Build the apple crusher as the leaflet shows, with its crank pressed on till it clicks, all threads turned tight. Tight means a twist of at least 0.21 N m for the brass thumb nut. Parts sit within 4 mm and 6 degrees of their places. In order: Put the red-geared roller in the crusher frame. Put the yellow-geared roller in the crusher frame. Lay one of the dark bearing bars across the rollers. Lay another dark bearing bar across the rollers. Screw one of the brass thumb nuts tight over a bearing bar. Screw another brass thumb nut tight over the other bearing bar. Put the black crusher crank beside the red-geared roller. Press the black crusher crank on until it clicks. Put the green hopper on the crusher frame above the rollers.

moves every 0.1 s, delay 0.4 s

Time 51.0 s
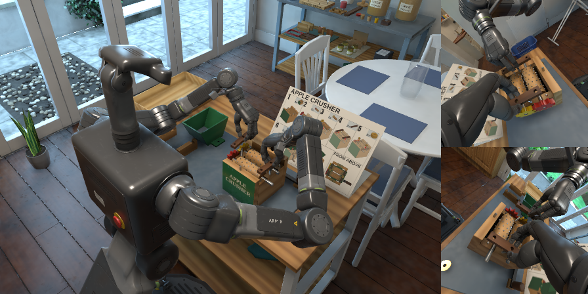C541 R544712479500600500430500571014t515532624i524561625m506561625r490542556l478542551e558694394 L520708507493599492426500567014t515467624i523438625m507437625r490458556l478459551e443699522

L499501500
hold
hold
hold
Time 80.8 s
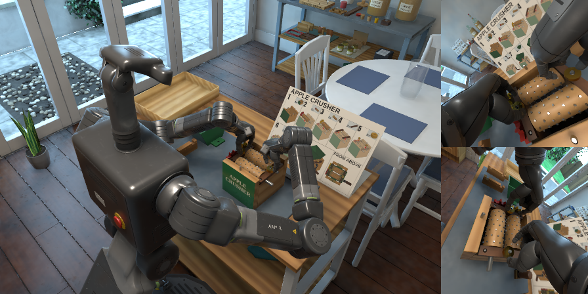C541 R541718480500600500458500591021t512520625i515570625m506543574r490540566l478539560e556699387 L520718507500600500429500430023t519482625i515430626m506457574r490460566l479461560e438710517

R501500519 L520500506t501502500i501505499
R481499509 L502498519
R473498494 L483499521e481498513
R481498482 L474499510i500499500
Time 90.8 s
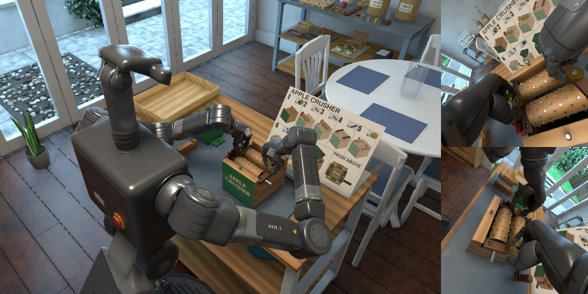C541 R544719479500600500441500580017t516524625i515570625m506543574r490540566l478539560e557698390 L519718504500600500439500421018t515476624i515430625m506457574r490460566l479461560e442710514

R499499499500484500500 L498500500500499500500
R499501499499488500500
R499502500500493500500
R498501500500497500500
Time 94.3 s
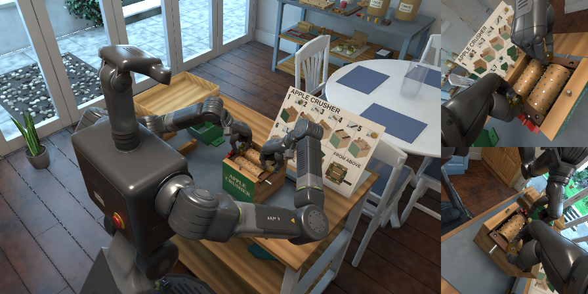C541 R544720479500600500414500551011t516528625i515564625m507545562r490543556l478542551e556695398 L519719505500600500404500472010t520470624i515435625m506455563r490457556l478459551e430708522

hold
L499499499500500500500
Lt491481493i504523492
hold
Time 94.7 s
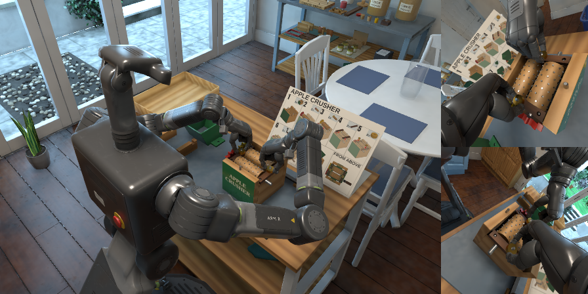C541 R544720479500600500414499551011t516528624i517564625m507545562r490543556l478542551e556695398 L519719505500600500402500479010t521470624i515435625m506455563r490457556l478459551e429707523

hold
L499499499500500500500t489481493
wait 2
Rt501522493
L499499500500500500500t488481493i504524491
hold
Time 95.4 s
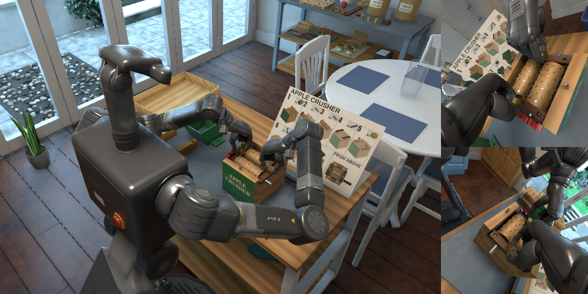C541 R544720479499600500414499551011t516528624i517564625m507545562r490543556l478542551e556695398 L519719505500600500402501478010t521470624i515435626m506455563r490457556l478459551e429707523

hold
hold
R499499500500512500500 L499499498500502500500t494485495i504519493
R499499500500525500500t502520494i501483494 L499499498500503500500t496494498i502508498
R499499499500532500500t502516496i500486496 L499499497t500501500i500499500
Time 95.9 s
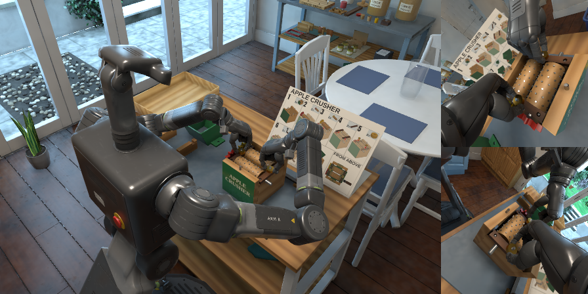C541 R544720479499600500414499551011t516528624i517564625m507545562r490543556l478542551e556695398 L519719505500600500403501477010t520470624i515435626m506455563r490457556l478459551e429708523

R499499499500532500500t504519495i501484495 Li500499500
R499499500500531500500t506521494i502483494 L499498498t499502500i500499500
R499499500500530499500t507523492i502481493 L500498498499501500500t499503500i500499500
R499499500500527500500t508523492 L500496499t499504500i500497500
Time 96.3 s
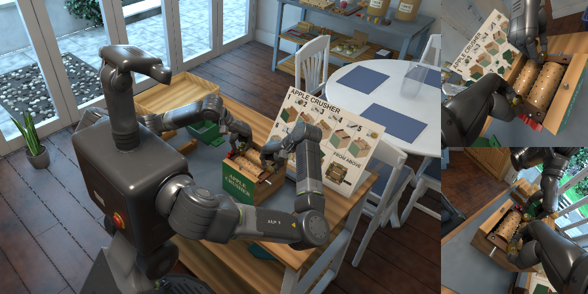C541 R544720479499600500431500573011t513528624i516564625m507545562r490543556l478542551e556697392 L519719505500600501402500479012t521471624i515434626m506455563r490457556l478459551e429707523

R500498499500524500500t510523492 L499495499t499504500
R500498499500520500500t511523493 L499493500
R500498500500517499500 L499493500t498501500m500501504r500502504l500500502
R499498500500510500500 L499494499m500501505l500500503
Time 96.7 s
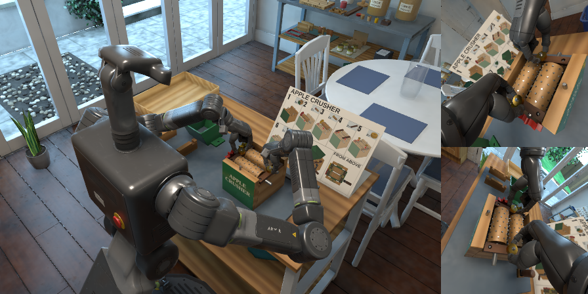C541 R543720479500600500466500594010t511529624i515563625m507545562r490543556l478542551e556699386 L519719504500600500402500480016t521474624i514431626m506455563r490457556l478459551e429707523

R499499499500505500500 L499497499t496500501i500501500m500500506r500501503l500501503
Rt512523493i503482494 Lm500500502r500502504l501503504
Lt497500500m500500502l501502503
Rt513523493 Lm500500502r500502503l501501503
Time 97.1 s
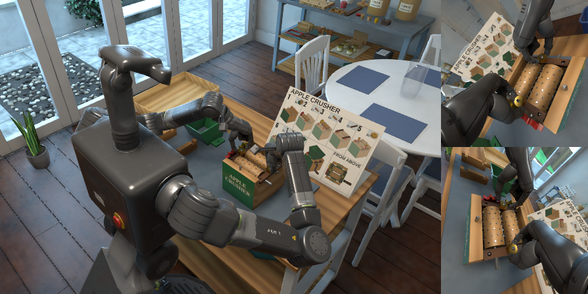C541 R544720479500600500487500599010t511529624i515563625m507545562r490543556l478542551e556701384 L519717505500600500402500480018t519476624i515429626m506456566r490459559l478459553e430706523

Lr500500502
Lm500500502r500500502l500500502
R499499499t514523492 Lm500500502r500500502
Lm500500502r500500502l500500502
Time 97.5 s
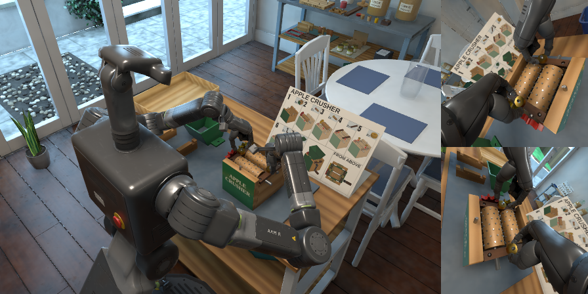C541 R544720479500600500488500599010t511529624i516564625m507545562r490543556l478542551e556701384 L519717504500600500402500480018t516476624i515430626m507456570r490461563l479461557e430706523

Lm500500502
Lm500500502r500499501
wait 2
R499499499500503500500
R499499499500505500500
R499499499500507500500
R499499499500507500500
hold
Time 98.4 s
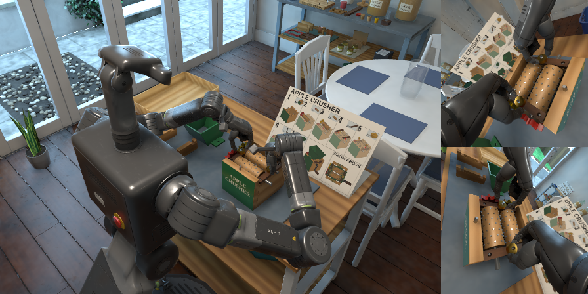C541 R544720479500600500488500599010t512529624i516564625m507545562r490543556l478542551e556701384 L519717504500600500402500480018t515476624i515430626m507456574r490460566l479461560e430706523

hold
hold
R499499499t507512497i500490497 L498496501t499501500
Rt499500500i500499500 L496493502
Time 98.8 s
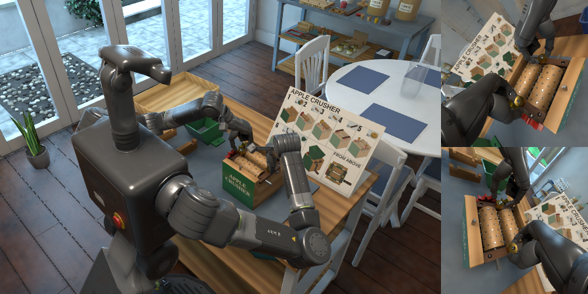C541 R544720479500600500496500600010t512529624i516564625m507545562r490543556l478542551e555701384 L519717504500600500402500480018t515476624i515430626m507456574r490460566l479461560e430706523

Rt500499500i500501500 L492489506
R499498499500501499500t501498500i500501500 L489487509
R500492499t501498500i500502500 L488486511
R502485497t501497500i500502500 L489488510
